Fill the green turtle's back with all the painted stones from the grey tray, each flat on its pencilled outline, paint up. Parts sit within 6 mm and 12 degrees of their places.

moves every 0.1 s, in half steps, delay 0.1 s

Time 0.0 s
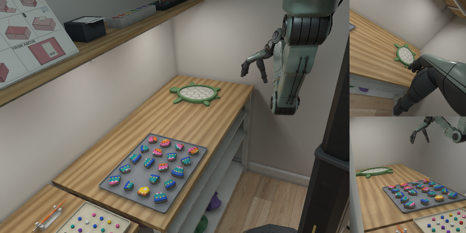C532 R597662593500600500431500573115t519487648i527625649m505626650r484626645e608653505

hold
Rm500498500
Ri497500500m500477498r500488501
Ri495500500m501448482r500451492
Ri493500499m502436455r502430465
Rm502454450r503441438
Rm502481465r503473446
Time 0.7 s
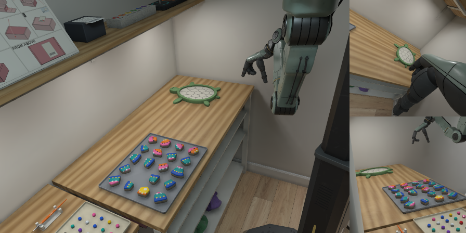C532 R597662593500600500431500573083t519487647i520622650m507557608r486553610e608653505

Rr501495471
Rm500499493r500500491
Ri500501500m500500494
R493500493500498500500t500503501i500497500m500500496r500500499
R482500480500496500500t500507501i500493500
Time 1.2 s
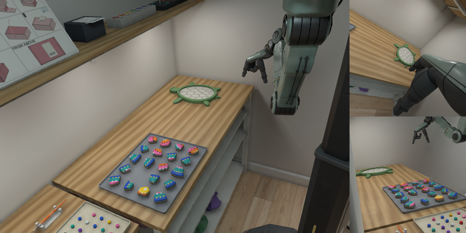C532 R597662593500600500431500572080t520488648i520620650m508553590r487548580e607653505

R466500463500492500500t500510501i500491500
R455500448500488500500t500511500i500491500
R441502433500484500500t500510500i500490500
R428504419500480500500t500510500i500490500
R421506411500476500500t500510500i500495500
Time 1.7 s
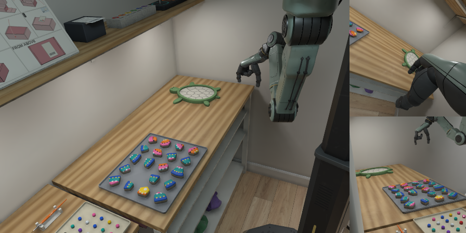C532 R583662577500600501422500563055t520504649i520604650m508553590r486548580e602657494

R421506409498474502500t500504500i500497500
R421506409498472502500t500504500
R421508411498470502500i500495500m500500499
R421510411498468500500t500512500i500487500m500500497r500501497
R421510411498466500500t500501500i499500500m500499500r500501500
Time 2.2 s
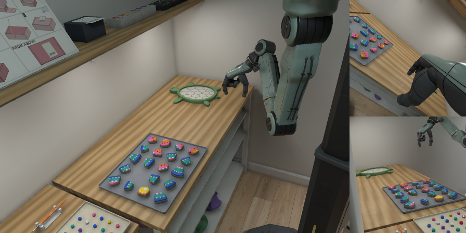C532 R561664552501600501408500540043t520513649i520596650m508553589r486548579e597661478

R419510410498466502500m500500501r500500501
R419510410498464504500i500507500
R419512411498462502500
R419514411498460502500
R419514411498460502500
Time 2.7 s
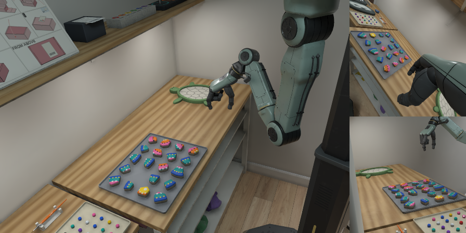C532 R539667527500600501400500506046t520511649i520600650m508553590r486548580e597662468

R421514411498458502500
R421516409498456502500
R419516410498454504500
R419516411496454504500
R419518411496452502500
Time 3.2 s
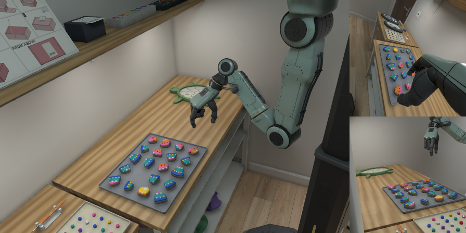C532 R518671502500600501406500465046t520511649i520600650m508553590r486548580e595662467

R417520412498450502500
R417520412498448502500
R426518417496452502500
R437516430496458502500
R451512447498466502500
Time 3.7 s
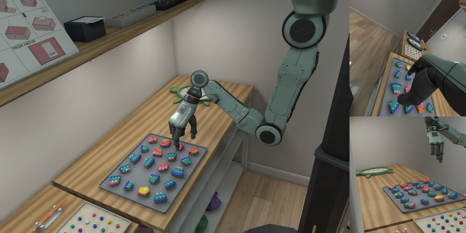C532 R498677479500600500431500428046t520511649i520600650m508553590r486548580e582661471

R462508462498474504500
R478504478498486502500
R491502491498496502500
hold
hold
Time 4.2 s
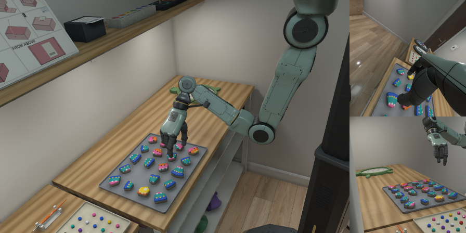C532 R492678473499600499441499420046t520511649i520600650m508553590r486548580e578660472

hold
B500500499
B500500495
B500500490
B501500485
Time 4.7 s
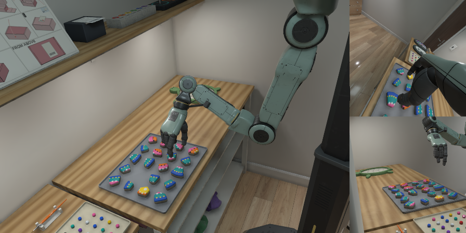C532 R493678475499600499439498421046t520511649i520600650m508553590r486548580e578660472

B501500480
R500500502 B501500475
R500500502 B501500471
B502500467
B502500463
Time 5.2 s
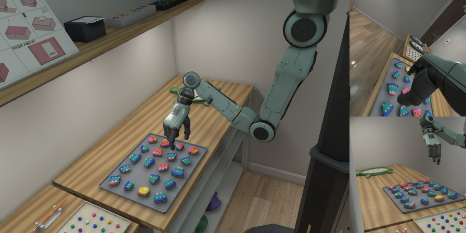C532 R496678488499600499432498427046t520511649i520600650m508553590r486548580e580660476

R500500502 B502500459
B502500455
B502500452
B502500448
B503500445
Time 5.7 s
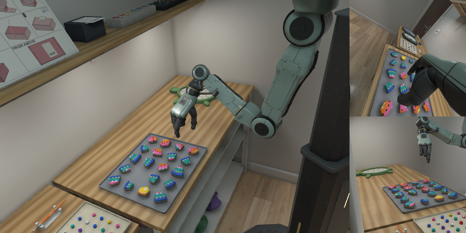C532 R504678509498600499420498440046t520511649i520600650m508553590r486548580e585660482

B503500442
B503500439
B503500437
B503500435
B503500433
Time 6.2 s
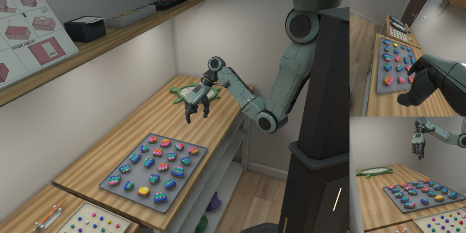C532 R520678534498600500408498461046t520511649i520600650m508553590r486548580e593660489

B503500432
B503500431
B503500430
B503500430
B503500430
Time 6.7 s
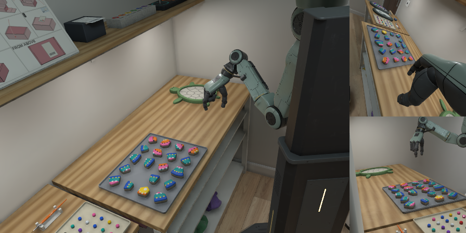C532 R545678557498600500401498486046t520511649i520600650m508553590r486548580e603660494

B503500430
B504500431
B504500432
B503500433
B503500434
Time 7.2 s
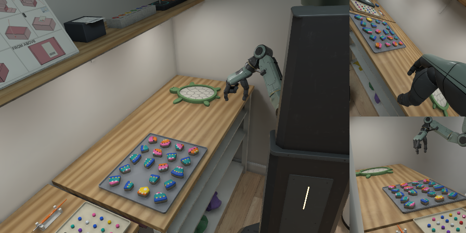C532 R575678572498600500401498513046t520511649i520600650m508553590r486548580e615660496

B503500437
B503500439
B503500441
B503500444
B502500447
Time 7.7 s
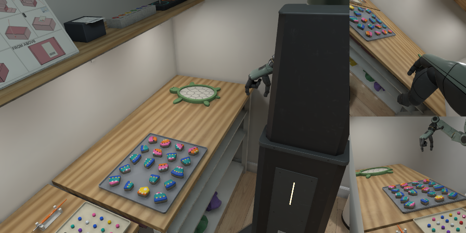C532 R604678579498600501406498535046t520511649i520600650m508553590r486548580e625660496

B502500450
B502500454
B502500458
B502500462
B502500466
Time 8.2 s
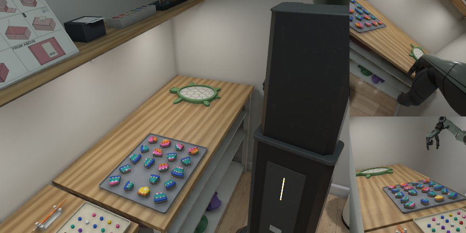C532 R626678579499600501414498551046t520511649i520600650m508553590r486548580e632660494

B502500471
B501500475
B501500479
R498500500 B501500484
B501500489
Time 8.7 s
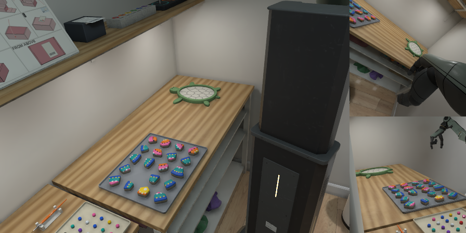C532 R637678578499600501419498559046t520511649i520600650m508553590r486548580e636660492

B500500494
B500500499
B501500504
B502500509
B503500515
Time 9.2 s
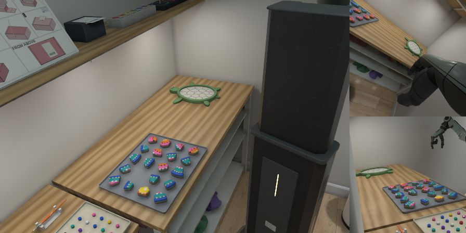C532 R637678578499600501419498559046t520511649i520600650m508553590r486548580e636660493

B505500520
R498500500 B506500525
B507500529
B508500534
R500500500500498500500 B509500538
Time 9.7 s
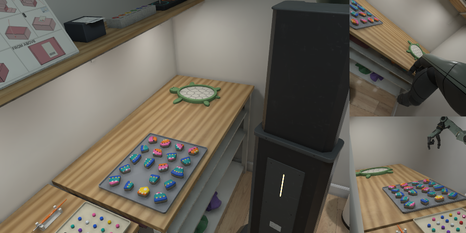C532 R627678582499600501413498550046t520511649i520600650m508553590r486548580e635660497

B510500542
B511500546
B512500551
R498500500 B513501554
B514501557
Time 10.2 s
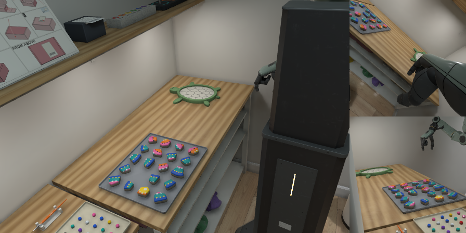C532 R608678588498600501405498533046t520511649i520600650m508553590r486548580e631660506

B515501559
B515501562
B515501564
B516501566
B517501567
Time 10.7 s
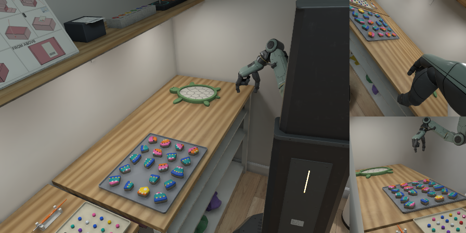C532 R582678589498600501400498509046t520511649i520600650m508553590r486548580e625660515

B517501568
B516501569
B516501570
B517501570
B517501569
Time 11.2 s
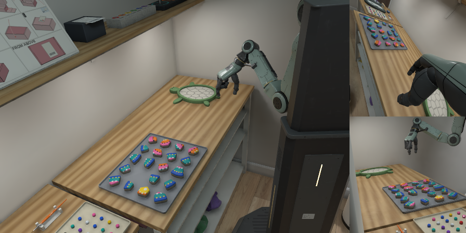C532 R554678583498600500402498482046t520511649i520600650m508553590r486548580e615660523

B516501568
B516501567
B516501565
B516501563
B515501561
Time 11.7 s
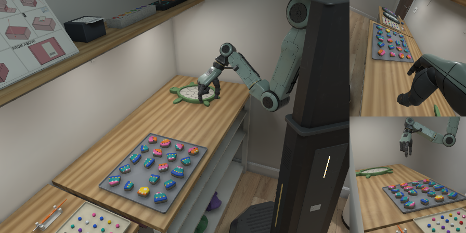C532 R530678572498600500409498458046t520511649i520600650m508553590r486548580e603660529

B514501559
B513501555
B512501552
B512501548
B511501544
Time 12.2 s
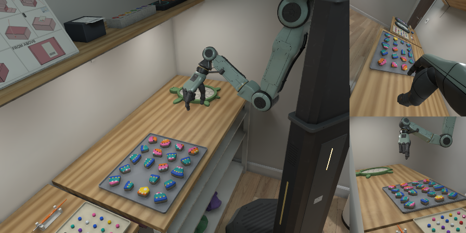C532 R513678557498600499420498440046t520511649i520600650m508553590r486548580e593660531

B510501540
B508501536
R500498500 B507501531
B506501527
B506501522
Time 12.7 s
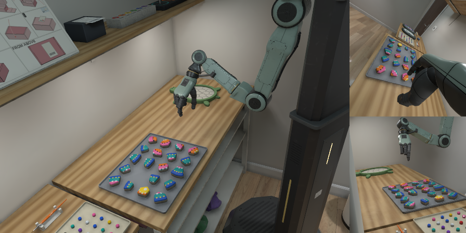C532 R503678546499600499429498430046t520511649i520600650m508553590r486548580e587660531

B504501517
R502500502 B503501511
R502500502 B502501507
B501501505
B500501512
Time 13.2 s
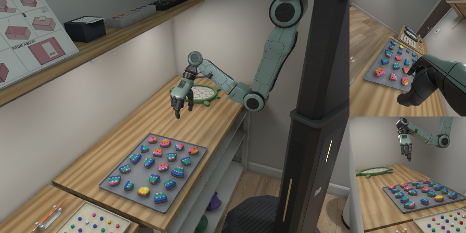C532 R501678543499600499432498427046t520511649i520600650m508553590r486548580e585660531

B499501526
R500500498 B499501540
R500500496 B500501549
B500501553
B500501551
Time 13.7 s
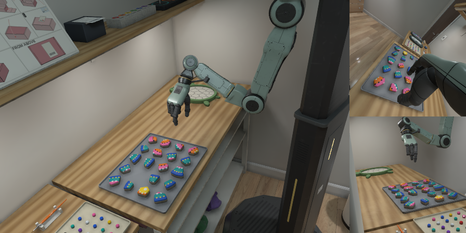C532 R496678525499600499443498418046t520511649i520600650m508553590r486548580e581660526

R500500500 B500501544
B500501533
B499501518
R500500502
R500498504
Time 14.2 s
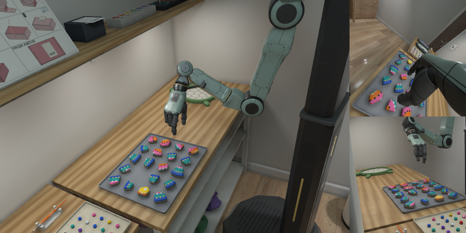C532 R494678512499600499452498412046t520511649i520600650m508553590r486548580e579660522

hold
hold
hold
R497504486500492500500t500502500i500499500 B500500500
R493508473500482500500t500506500i500496500
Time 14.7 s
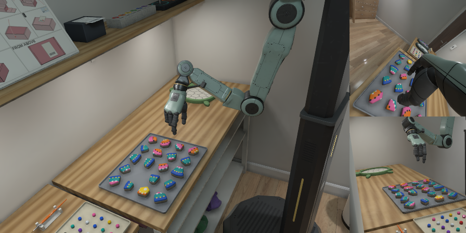C532 R494678512499600499454498411046t520511649i520600650m508553590r486548580e579660522

R488514457500470500500
R482522443500462500500t500505500i500495500
R479532428500452500500
R476538416500444500500t500514498i501485498m500500497r500500497
R473544410500440500500t500501500i500498500m500499500r500500499
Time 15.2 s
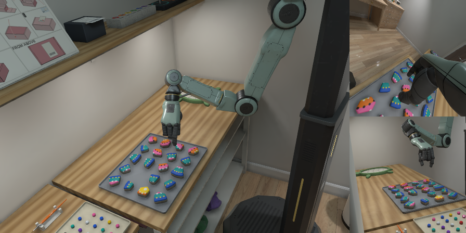C532 R489685495500600499493499400032t520521649i520591650m508553589r486548579e567656519

R473548410498440500500t500499500m500500501r500500501
R478550418498446500500
R481550426500450500500r500500501
R481548432498454500500
R480546436498458502500
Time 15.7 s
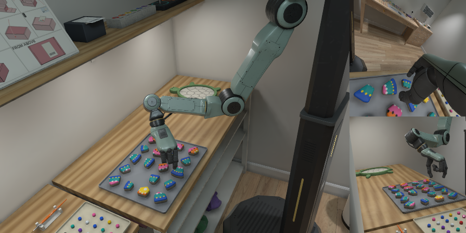C532 R483699472502600499543498410034t520520649i520592650m508553590r486548580e550648509

R483540447500464502500
R490530461500474500500
R496518476498484500500
R499508490
hold
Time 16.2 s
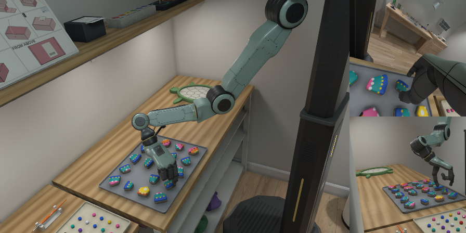C532 R481707463502600499562498421034t520520649i520593650m508553590r486548580e540641503

hold
hold
hold
R498514500t500504500i500496500
R498528500t500505500i500495500
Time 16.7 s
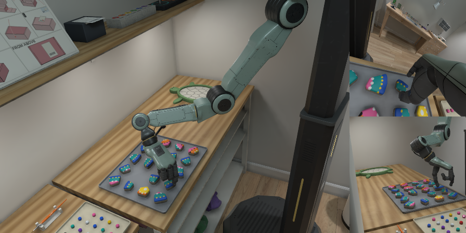C532 R480708463501600499561498421033t520520649i520592650m508553590r486548580e540641503

R500534500t500505500i500495500
R500530498500498502500t500504500i500494500
R500522498t500504500i500495500
R500512500i500494500
Rt499504500i500494500
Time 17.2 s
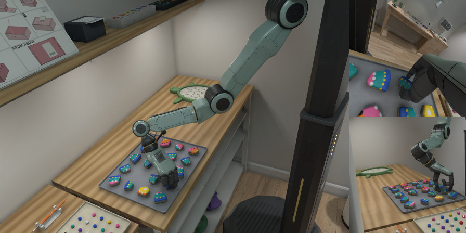C532 R480715463501600499562498422022t520527649i520584650m508553590r486548580e539640502

Rt499504500i500494500
Rt500504500i501494500
Ri501495499
Rt501509498i501490497m500500497r500500497
Rt502515496i502485495m500499496r500500496
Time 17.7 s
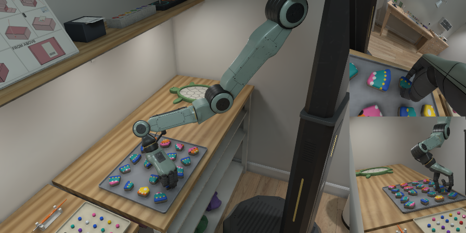C532 R480715463501600499562499422018t519529649i521579650m508553589r486548579e539640502

Rt502516496
R500494500t502517496i502485496m500500496r500500496
R500484500m500500496
R500470500m500500496r500500497
R502462504500502500500m500500496r500501497
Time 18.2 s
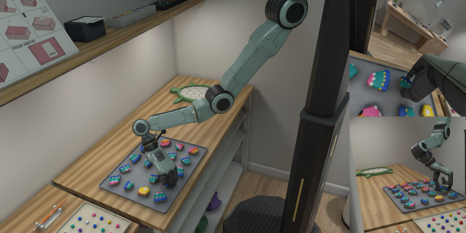C532 R480712463501600499562499422017t519530648i520579650m508552583r487549573e540640502

R504460518500510498500
R509464535500520498500m500500496r500501497
R515472555498532498500
R521480572498542498500m500501497r500501497
R527490594498554498500
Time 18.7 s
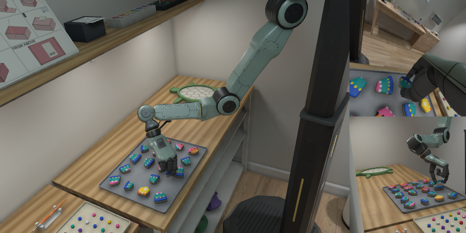C532 R483703474501600497542497409017t519530648i520579650m508553577r486550569e551649510

R531496612496564498500
R534498617496568498500m500501499r500501499
R534496617498568498500
R533496615498566500500
R531498615498566500500
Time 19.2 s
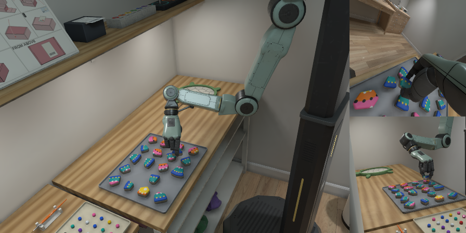C532 R492701505498600493481493402018t519530648i520579650m508554576r486551567e576659521

R531498615498568500500
R531498615498568500500
R533498615498568502500
R534498617500568502500
R532500617500568502500
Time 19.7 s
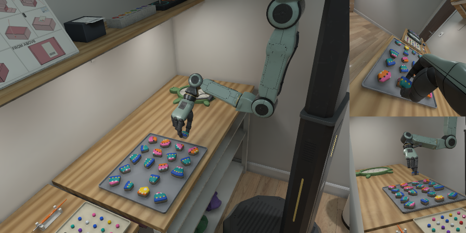C532 R501700537492599492426489434018t519530648i520579650m508554576r486551567e595662520

R531500615500568502500
R531500615502568502500
R531500615502568502500
R531500615502568502500
R531502615502568502500
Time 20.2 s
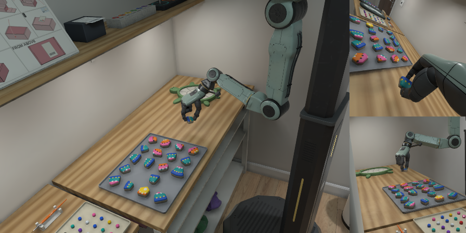C532 R509700569486599497401486492018t519530648i520579650m508554576r486551567e603662514

R531502615504568502500
R531502615504568502500
R531502615504568504500
R531502615506568503500
R529502616506570501500
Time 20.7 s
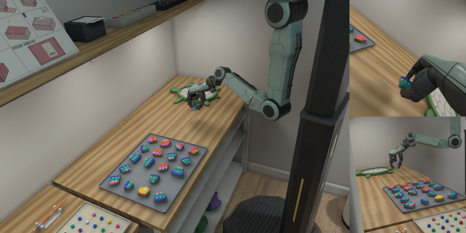C532 R518700601485599507417483553018t519530648i520579650m508554576r486551567e602662514

R527502616506570501500
R527504614506568499500
R527502612506566499500
R527502610506564499500
R525504610506564499500
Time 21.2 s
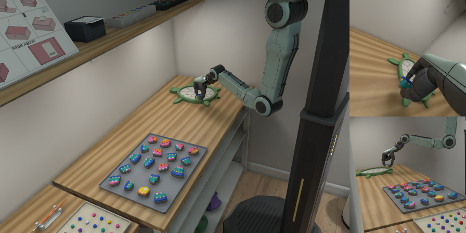C532 R526701632491598517465481592018t519530648i520579650m508554576r486551567e595662526

R525504612506566499500
R525502614506568497500
R522502606506562497500
R519502593506554497500
R518502583506550495500
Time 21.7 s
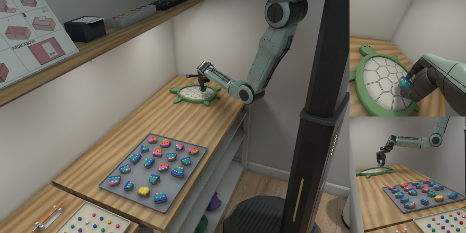C532 R534702661503597522521478595018t519530648i520579650m508554576r486551567e579655547

R515500575504544496500
R513500567504538498500
R512500559504532498500
R511502547502528498500
R507500529502518498500
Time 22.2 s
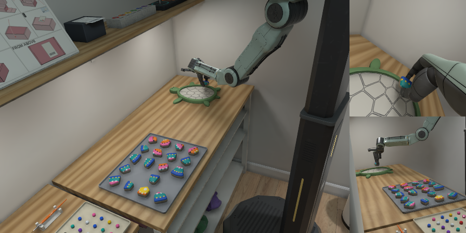C532 R538703678512597522552475581018t519530648i520579650m508554576r486551567e566641568

R501498512
R500498502500502498500
hold
Rt503516496
hold
